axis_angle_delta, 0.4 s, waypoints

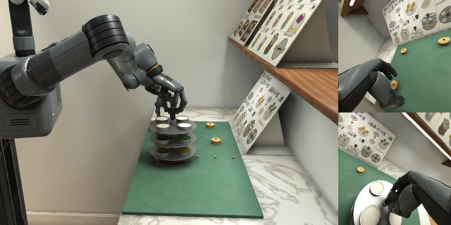R 538 -30 214, 0 1 -100, 90 -43 0, 27, tips 14 25 123, 26 69 124, 6 68 124, -14 43 56. L 555 264 102, 0 0 -100, -87 -50 0, 56, tips 17 -10 124, 27 -82 125, 6 -83 124, -13 -41 66. Base. Camera 343 -1139 561, 15 94 -31, 99 -16 0

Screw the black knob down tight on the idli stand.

right position: 0.4 -0.1 0.2; rotation: -0.02 0.00 -1.00 29.3; gripper: 1.2; thumb: 0.8 3.2 -1.1; index: -0.1 -1.5 -0.4; middle: 0.0 -1.4 -0.5; ring: 0.0 0.0 0.0
left position: 0.1 0.0 -0.1; rotation: -0.33 0.93 -0.15 0.1; gripper: 5.6; thumb: 0.0 0.1 0.0; index: 0.0 0.0 0.0; middle: 0.0 0.0 0.0; ring: 0.0 0.0 0.0
base: 0.0 0.0 0.0
